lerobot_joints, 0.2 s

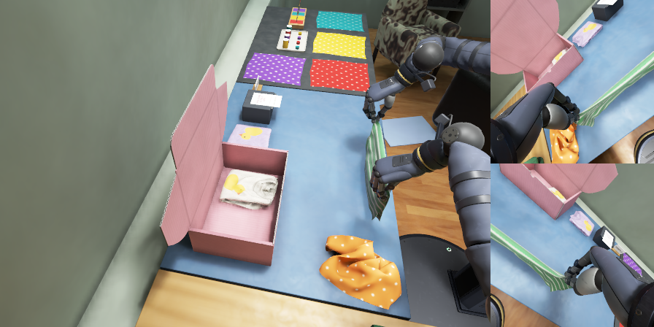R joints 62 54 -55 131 58 -95 61, 458 -189 965, -12 0 -99, 99 8 -12, 0, tips 17 41 123, 22 52 126, 8 50 125, -13 47 122, -27 48 109. L joints 75 41 -71 127 57 -95 71, 459 103 964, -12 2 -99, -98 15 12, 0, tips 15 -41 125, 22 -52 126, 2 -47 124, -13 -47 122, -28 -49 109. Torso joints 657. Base. Camera 713 649 1588, 14 -66 -73, -98 -20 -1
{"right_j1.pos": 62.2, "right_j2.pos": 54.0, "right_j3.pos": -54.6, "right_j4.pos": 131.0, "right_j5.pos": 57.6, "right_j6.pos": -95.3, "right_j7.pos": 60.8, "right_grip.pos": 0, "right_thumb_x.pos": 16.8, "right_thumb_y.pos": 41.1, "right_thumb_z.pos": 123.5, "right_index_x.pos": 22.3, "right_index_y.pos": 51.8, "right_index_z.pos": 126.2, "right_middle_x.pos": 8.0, "right_middle_y.pos": 50.2, "right_middle_z.pos": 125.1, "right_ring_x.pos": -12.5, "right_ring_y.pos": 47.3, "right_ring_z.pos": 121.5, "right_little_x.pos": -27.1, "right_little_y.pos": 48.5, "right_little_z.pos": 109.5, "left_j1.pos": 75.4, "left_j2.pos": 41.0, "left_j3.pos": -70.7, "left_j4.pos": 127.5, "left_j5.pos": 57.3, "left_j6.pos": -95.2, "left_j7.pos": 70.6, "left_grip.pos": 0, "left_thumb_x.pos": 15.3, "left_thumb_y.pos": -40.7, "left_thumb_z.pos": 124.8, "left_index_x.pos": 21.9, "left_index_y.pos": -51.7, "left_index_z.pos": 126.1, "left_middle_x.pos": 2.3, "left_middle_y.pos": -47.5, "left_middle_z.pos": 123.7, "left_ring_x.pos": -12.7, "left_ring_y.pos": -46.8, "left_ring_z.pos": 121.7, "left_little_x.pos": -27.8, "left_little_y.pos": -48.7, "left_little_z.pos": 109.4, "t1.pos": 657.0, "forward.pos": 0.0, "left.pos": 0.0, "turn_left.pos": 0.0}

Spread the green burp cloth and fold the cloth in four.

{"right_j1.pos": 62.2, "right_j2.pos": 54.0, "right_j3.pos": -54.7, "right_j4.pos": 130.9, "right_j5.pos": 57.5, "right_j6.pos": -95.2, "right_j7.pos": 60.7, "right_grip.pos": 0, "right_thumb_x.pos": 19.9, "right_thumb_y.pos": 76.4, "right_thumb_z.pos": 103.7, "right_index_x.pos": 18.2, "right_index_y.pos": 27.2, "right_index_z.pos": 114.2, "right_middle_x.pos": 5.0, "right_middle_y.pos": 40.1, "right_middle_z.pos": 119.4, "right_ring_x.pos": -12.5, "right_ring_y.pos": 47.3, "right_ring_z.pos": 121.6, "right_little_x.pos": -27.0, "right_little_y.pos": 48.5, "right_little_z.pos": 109.5, "left_j1.pos": 75.4, "left_j2.pos": 41.0, "left_j3.pos": -70.8, "left_j4.pos": 127.3, "left_j5.pos": 57.2, "left_j6.pos": -95.1, "left_j7.pos": 70.5, "left_grip.pos": 0, "left_thumb_x.pos": 20.4, "left_thumb_y.pos": -79.9, "left_thumb_z.pos": 102.1, "left_index_x.pos": 18.5, "left_index_y.pos": -27.1, "left_index_z.pos": 113.8, "left_middle_x.pos": 4.6, "left_middle_y.pos": -39.9, "left_middle_z.pos": 119.5, "left_ring_x.pos": -12.7, "left_ring_y.pos": -47.0, "left_ring_z.pos": 121.7, "left_little_x.pos": -27.8, "left_little_y.pos": -49.4, "left_little_z.pos": 109.4, "t1.pos": 657.1, "forward.pos": -43.4, "left.pos": 0.0, "turn_left.pos": 0.0}
